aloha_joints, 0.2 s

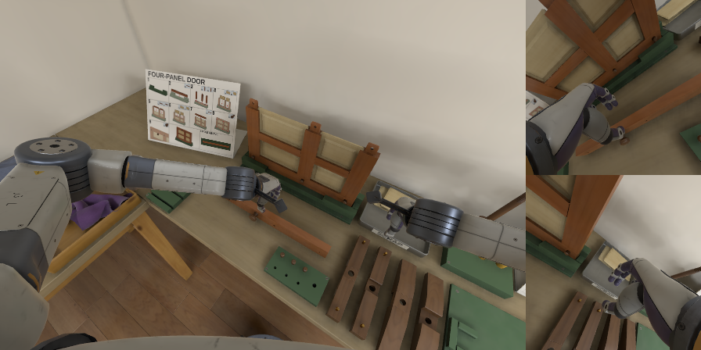R joints 52 72 -80 130 26 -80 98, 436 -321 142, 0 0 -100, 87 -50 0, 39, tips 15 20 124, 24 74 126, 6 74 125, -10 41 66, -21 39 60. L joints 74 30 -104 107 34 -54 68, 508 17 108, -1 0 -100, -87 50 0, 42, tips 15 -18 124, 23 -76 126, 6 -75 126, -10 -40 66, -22 -39 59. Torso joints 829. Base. Head 4 50. Camera 127 6 696, 64 5 -77, 7 -100 0
[1.287, 0.530, -1.813, 1.862, 0.600, -0.943, 1.178, 0.44, 0.015, -0.018, 0.124, 0.023, -0.076, 0.126, 0.006, -0.075, 0.126, -0.010, -0.040, 0.066, -0.022, -0.039, 0.059, 0.901, 1.261, -1.399, 2.274, 0.454, -1.390, 1.702, 0.41, 0.015, 0.020, 0.124, 0.024, 0.074, 0.126, 0.006, 0.074, 0.125, -0.010, 0.041, 0.066, -0.021, 0.039, 0.060, 0.829, 0.000, 0.000, 0.000, 0.071, 0.874]

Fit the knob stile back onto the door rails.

[1.233, 0.531, -1.821, 1.829, 0.541, -0.911, 1.186, 0.44, 0.015, -0.019, 0.124, 0.023, -0.076, 0.126, 0.006, -0.075, 0.126, -0.010, -0.040, 0.065, -0.021, -0.039, 0.059, 0.901, 1.261, -1.399, 2.273, 0.454, -1.389, 1.702, 0.41, 0.015, 0.020, 0.124, 0.024, 0.074, 0.125, 0.005, 0.074, 0.125, -0.010, 0.041, 0.066, -0.021, 0.039, 0.060, 0.830, 0.000, 0.000, 0.000, 0.071, 0.874]
